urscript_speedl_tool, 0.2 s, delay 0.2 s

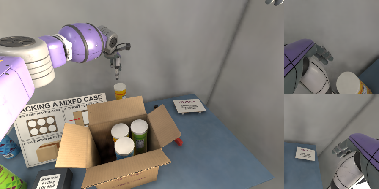R 253 11 285, 0 100 0, 34 0 94, 96, tips 15 -12 123, 21 106 124, 4 106 125, -13 107 122. L -129 345 629, 1 100 -7, 7 -7 -99, 88, tips 15 5 125, 24 -98 126, 7 -98 125, -10 -40 66. Base. Head 20 38. Camera 679, 0 62 79, 100 0 0

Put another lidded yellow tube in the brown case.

speedl(in_tool([0.000, 0.000, 0.000, 0.00, 0.00, 0.00]), a=5) # right
rq_move(0) # right
set_thumb([0.000, 0.000, 0.000]) # right
set_index([0.000, 0.000, 0.000]) # right
set_middle([0.000, 0.000, 0.000]) # right
set_ring([0.000, 0.000, 0.000]) # right
speedl(in_tool([0.000, 0.000, 0.000, 0.00, 0.00, 0.00]), a=5) # left
rq_move(23) # left
set_thumb([0.000, 0.000, 0.000]) # left
set_index([0.000, 0.000, 0.000]) # left
set_middle([0.000, 0.000, 0.000]) # left
set_ring([0.000, 0.000, 0.000]) # left
set_base([0.000, 0.000, 0.00])
set_head([0.00, 0.00])
